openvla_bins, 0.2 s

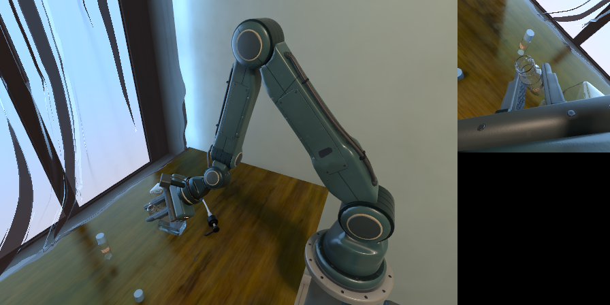R -209 160 652, -83 46 31, -32 -85 41, 23. Camera 1390, 0 -86 -51

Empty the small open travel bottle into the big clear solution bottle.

133 153 137 89 146 133 47
